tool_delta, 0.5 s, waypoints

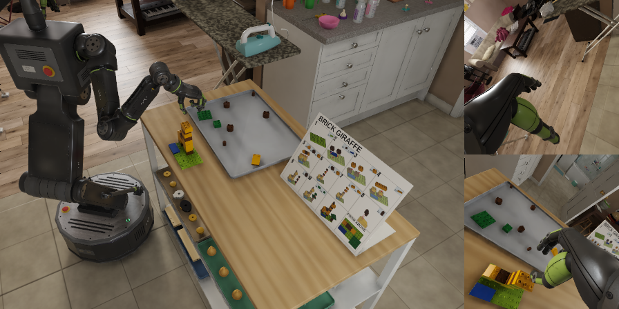R -158 850 1159, 1 100 0, 90 -1 44, 42, tips 15 18 124, 24 75 125, 6 75 126, -10 40 64, -22 40 56. L -899 735 1791, 0 100 0, -20 0 -98, 96, tips 15 12 123, 21 -106 124, 4 -106 125, -13 -107 122, -28 -104 102. Base. Camera 1070, 0 69 73, 100 0 0

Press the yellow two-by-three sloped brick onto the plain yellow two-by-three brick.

R517639442501499542501t500500500i500501501m500501500r500500502l500500504 L502499500 B500500500
